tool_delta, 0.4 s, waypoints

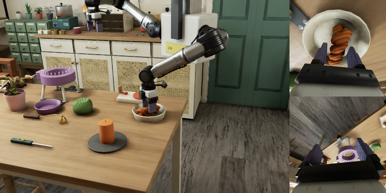R -328 305 1844, 0 100 0, 67 0 -74, 94. L 4 607 1288, 0 100 0, 45 0 -89, 56. Base. Camera 656, -1 39 92, 100 3 0

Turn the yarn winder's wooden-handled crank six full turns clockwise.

R500500500 L496471426500499519497 B500500500
